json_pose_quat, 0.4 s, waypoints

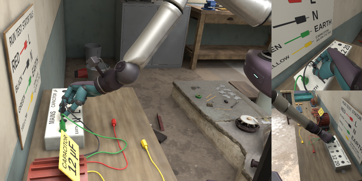R 755 203 89, 47 50 -73, 73 -69 0, 5, tips 12 32 124, 17 59 126, 7 45 63, -10 43 56, -22 42 51. Camera 491 869 509, 6 -90 -44, -99 -10 7
{"arm": {"position": [0.755, 0.203, 0.089], "rotation": [0.145, -0.853, -0.367, -0.340], "gripper": 0.005, "thumb": [0.012, 0.032, 0.124], "index": [0.017, 0.059, 0.126], "middle": [0.007, 0.045, 0.063], "ring": [-0.010, 0.043, 0.056], "little": [-0.022, 0.042, 0.051]}}

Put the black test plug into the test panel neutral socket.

{"arm": {"position": [0.755, 0.201, 0.078], "gripper": 0.000, "thumb": [0.015, 0.041, 0.122], "index": [0.018, 0.050, 0.123]}}
